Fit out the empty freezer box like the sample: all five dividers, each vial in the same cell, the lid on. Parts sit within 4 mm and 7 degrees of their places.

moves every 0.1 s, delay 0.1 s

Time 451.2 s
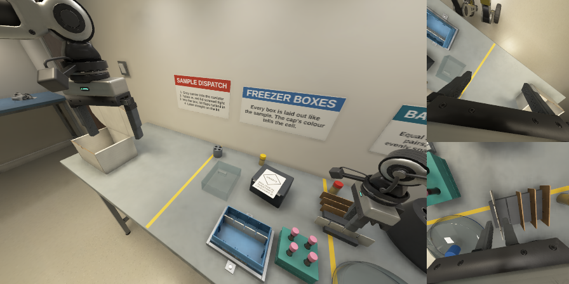C533 R600606302500600500552500586022e631531240 L443546325500600500401500512110e398493269

R500510500
R500520500
R500522500
R500517500
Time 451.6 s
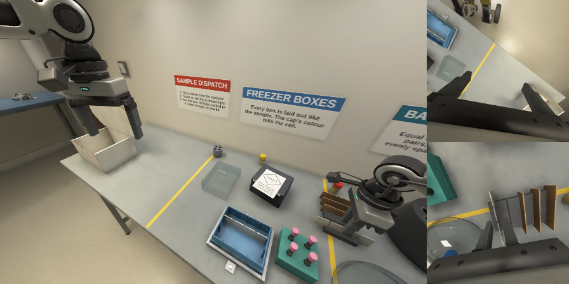C533 R600611302500600499552500586022e631532241 L443546325500600500401500512110e398493269

R500511500
R500505500501500500478
R500502500
hold
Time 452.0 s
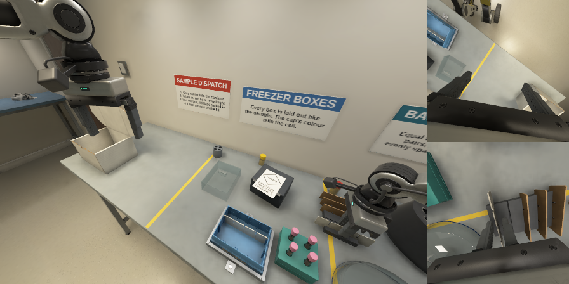C533 R600615302500600500552500586001e631533242 L443546325500600500401500512110e398493269

hold
R500498500
R500488500e500495498
R500476500e501492494
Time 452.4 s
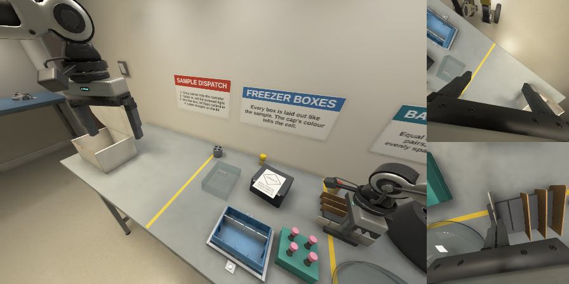C533 R600613302500600500552500586001e631532242 L443546325500600500401500512110e397493269

R499464500e501490492
R497459500e501491492
R487459499
R475463498
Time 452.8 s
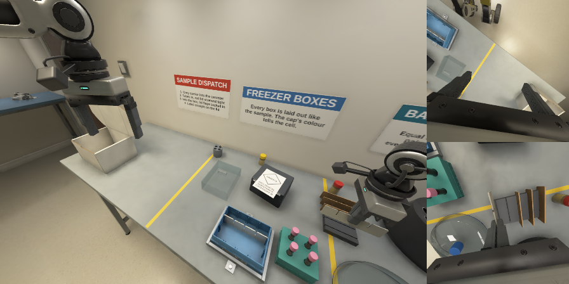C533 R598596301500600501552499585001e631528239 L443546325500600500401500512110e398493269

R457471497499499500500
R443480495
R435490494500499500500
R433496494e477481544
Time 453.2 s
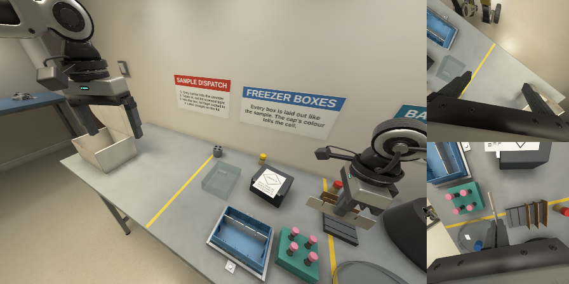C533 R579587300501600500551500586001e629524246 L443546325500600500401500512110e398493269

R433499494e470481548
R433500494e464484549
R432503494500499501500e456489550
R433506495e452491547
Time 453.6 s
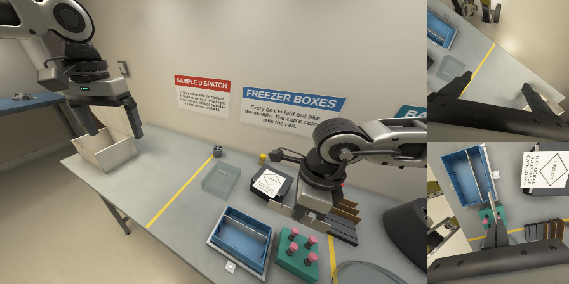C533 R551587297501600500551499586001e617516265 L443546325500600500401500512110e398493269

R439510496
R447514496
R462519497
R476523499500499501500
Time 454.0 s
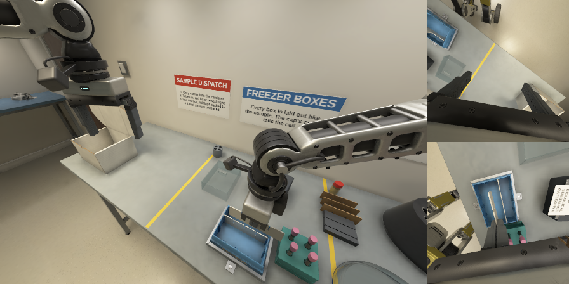C533 R525593295501600500550500587001e593516286 L443546325500600500401500512110e398493269

R489522500
R497518500
R500511501
R500506501
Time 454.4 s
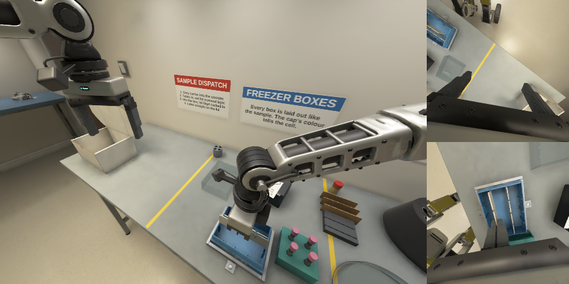C533 R522601295500600500549500587001e589520289 L443546325500600500401500512110e398493269

hold
R500501500
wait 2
R500501500
R500504500500501499500
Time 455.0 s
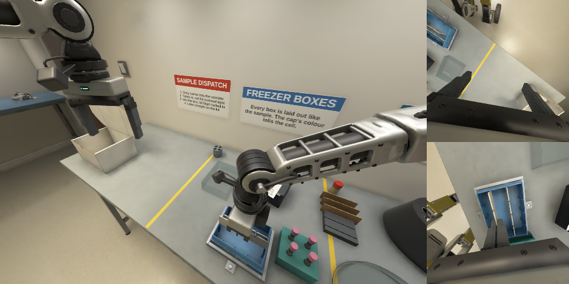C533 R522601295500600500549500587001e589520289 L443546325500600500401500512110e398493269

R501506500499501499500
R501506500
R500505500
R500505500
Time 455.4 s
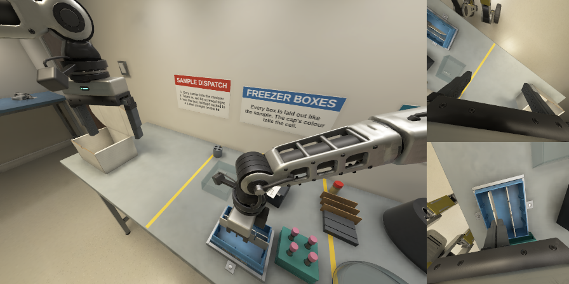C533 R522603295501600499550500587001e589522289 L443546325500600500401500512110e398493269

R500506500
R500506500
R500506500
R500506500
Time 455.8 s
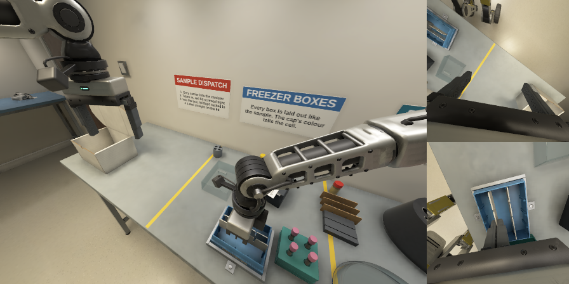C533 R522606295501600499550500587001e588523290 L443546325500600500401500512110e398493269

R500506500
R500506500e498500501
R500505500
R500505500
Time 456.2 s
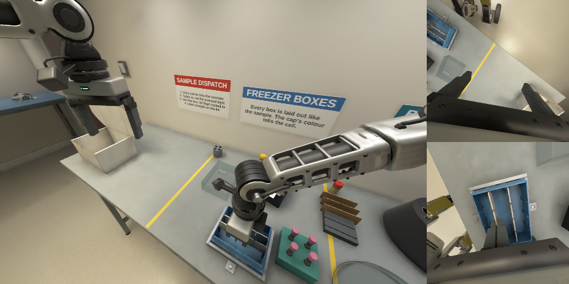C533 R522609295501600499550500587001e587524290 L443546325500600500401500512110e398493269

R500506500
R500506500
R500506500
R500506500
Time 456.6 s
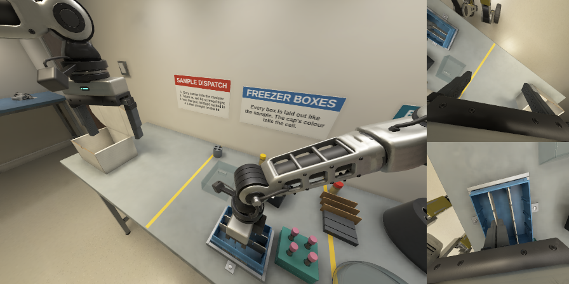C533 R522611295501600499550500587001e587525291 L443546325500600500401500512110e398493269

R500505500
R500505500
R500505500
R500504500
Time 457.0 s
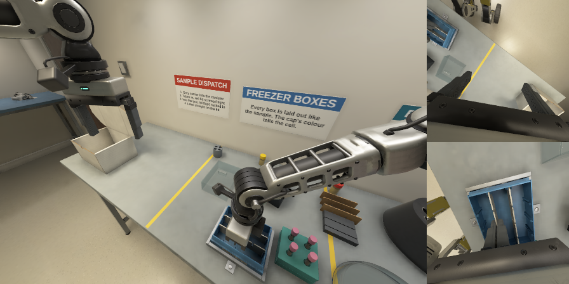C533 R522613295501600499550500587001e587527291 L443546325500600500401500512110e398493269

hold
hold
R500501500499500499515
R500499500
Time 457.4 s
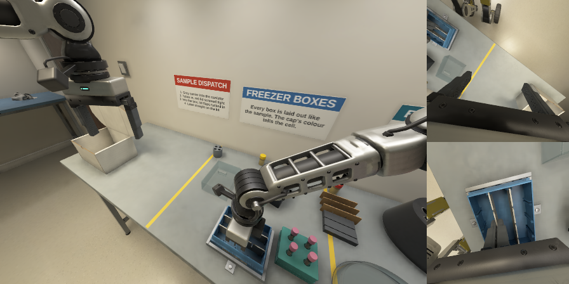C533 R522614295500600500550500587003e587527291 L443546325500600500401500512110e397493269

R500488500
R501476500500500500500
R505467501
R512463504
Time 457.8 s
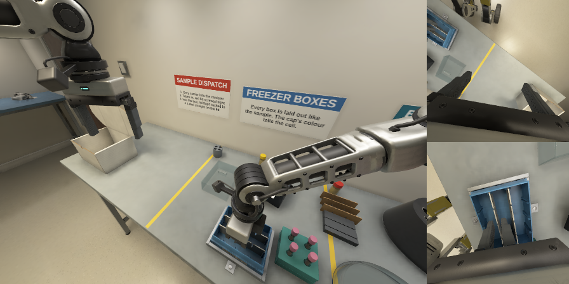C533 R522607295500600499550500587016e589522289 L443546325500600500401500512110e398493269

R527466510
R542473515500501500503
R553482518e542492468
R558488520
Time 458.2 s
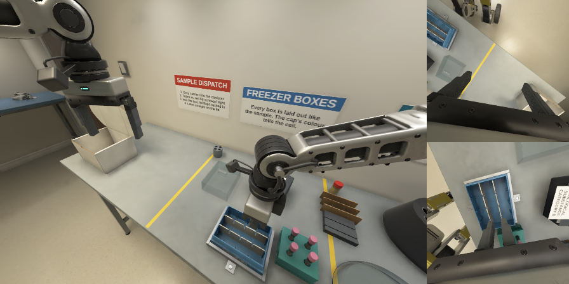C533 R533595299500600500550500586019e600518282 L443546325500600500401500512110e398493269

R561493521
R562497521
R562499521
R562500521500500499503e521506473
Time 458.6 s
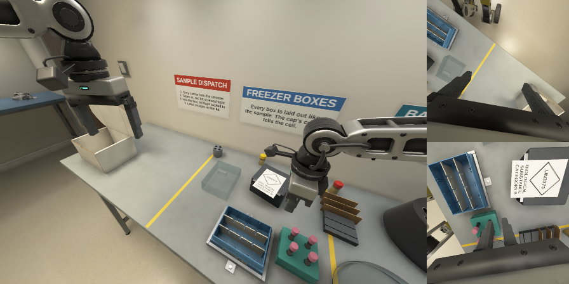C533 R562591309500600499551501586019e618520264 L443546325500600500401500512110e398493269

R562501521e516504477
R562501521
R562504521501501500500
R560507521
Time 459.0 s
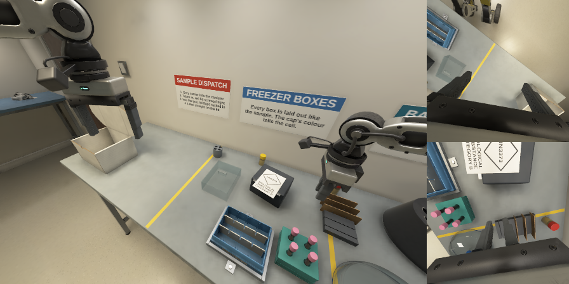C533 R588591318500600499551501586022e624523256 L443546325500600500401500512110e398493269

R556510520
R550513518500500499500
R537518513
R523521509
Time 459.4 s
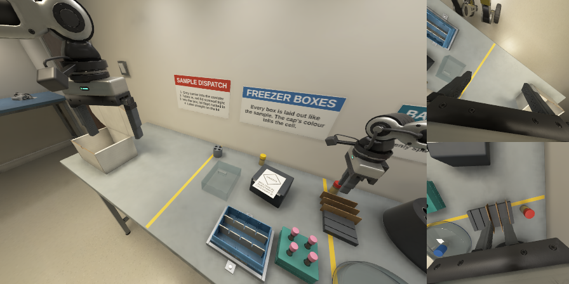C533 R609595325499600499552501585022e625526256 L443546325500600500401500512110e398493269

R511520505
R503517502
R500511501
R500506501
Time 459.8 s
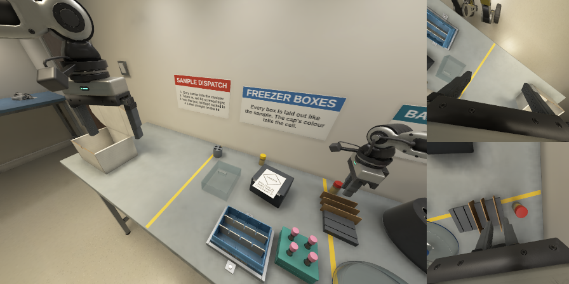C533 R616604327500600499552501585022e624530258 L443546325500600500401500512110e398493269

R500502500
hold
hold
hold
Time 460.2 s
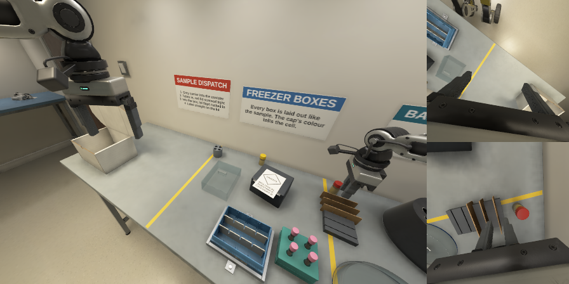C533 R616605327500600500552500585022e624530258 L443546325500600500401500512110e398493269

R499510500e498500504
R498520500
R498522501
R499518500
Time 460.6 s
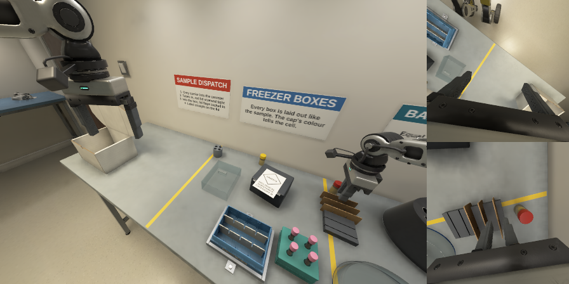C533 R615611327500600499552500585022e623531260 L443546325500600500401500512110e398493269

R500511500
R500505500501500500478
R500502500
R500501500500500500500
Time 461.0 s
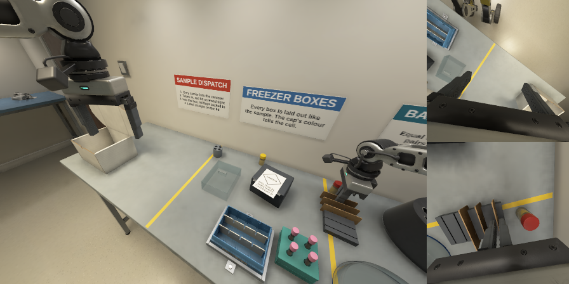C533 R615614327500600500552500585001e623533260 L443546325500600500401500512110e398493269

hold
R500498500
R500488500
R500474500
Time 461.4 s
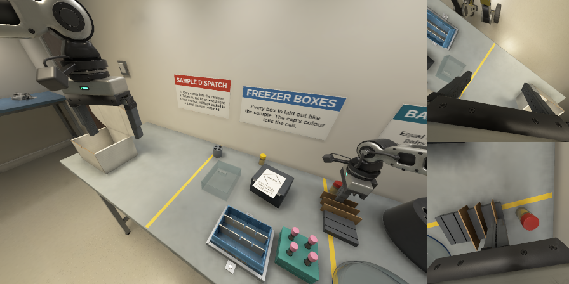C533 R615612327500600500552500586001e623532260 L443546325500600500401500512110e398493269

R499463500500501500500
R496457498500502500500
R486458494500508500500
R473463490500514500500
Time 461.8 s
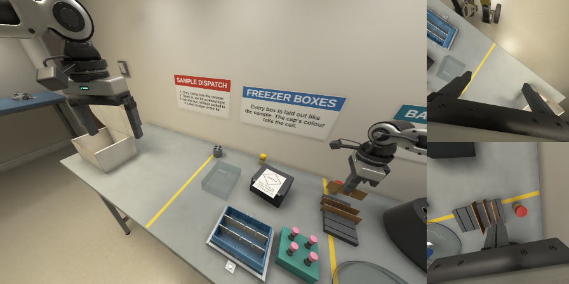C533 R614598327500600500554500584001e624528257 L443546325500600500401500512110e398493269

R458473484499522500500e500484495
R447481480499528500500
R442489478500530500500
R441495477500531501500
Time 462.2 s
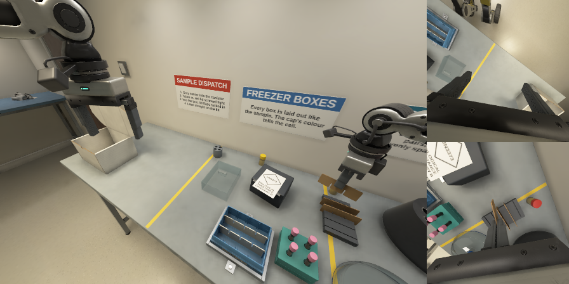C533 R592587318501600500582499557001e625521255 L443546325500600500401500512110e398493269

R441499477500532501500
R441501477499532501500e487488517
R441500478499531501500e483485521
R442500478500532500500
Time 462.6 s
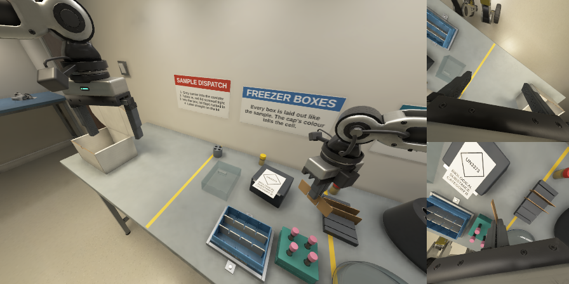C533 R570586310500600500598500520001e621518259 L443546325500600500401500512110e398493269

R442503478500532500500
R443507478500531501500
R446511479500530501500
R451514481500527501500e463493530
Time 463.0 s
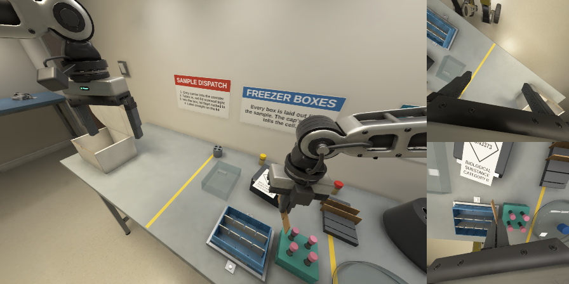C533 R546588300501600500597500475001e611513271 L443546325500600500401500512110e398493269

R463519485500520501500
R477522491499513500500
R489522496499507500500
R496518499
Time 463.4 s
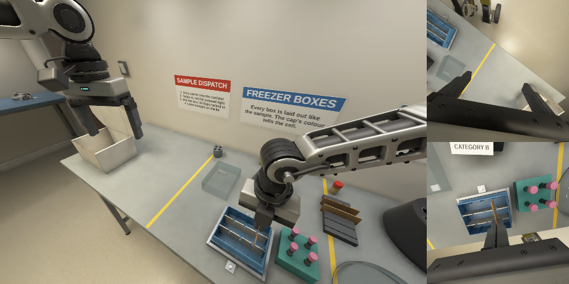C533 R532597295501600499587499451001e597512282 L443546325500600500401500512110e398493269

R500512500
R500506500
R500502500
R500501500
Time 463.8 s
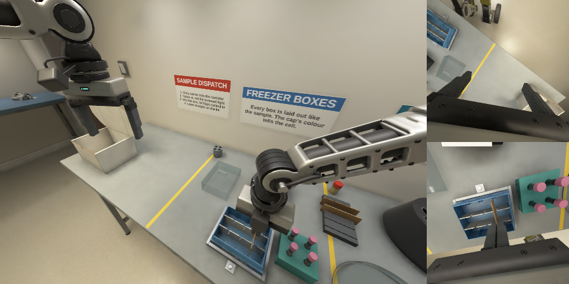C533 R531601294500600500587499451001e595515284 L443546325500600500401500512110e398493269

hold
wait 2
R501501500
R501503500
R502505500501500501500
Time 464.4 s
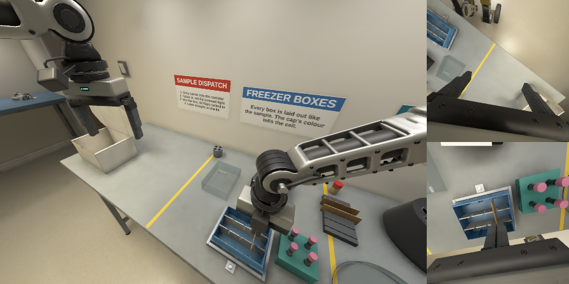C533 R531602294500600500587499451001e596516284 L443546325500600500401500512110e398493269

R501506500
R501506500
R500506500
R500506500
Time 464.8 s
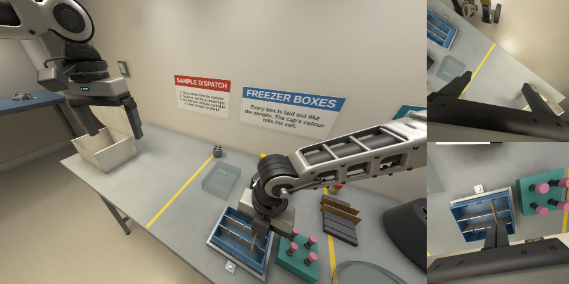C533 R532604295500600501587501450001e596517284 L443546325500600500401500512110e398493269

R500506500
R500508500
R500506500
R500506500
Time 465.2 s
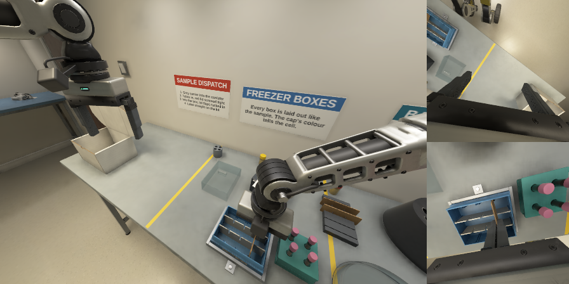C533 R532607294500600501587501451001e596518285 L443546325500600500401500512110e397493269

R500506500
R500506500
R500505500
R500505500
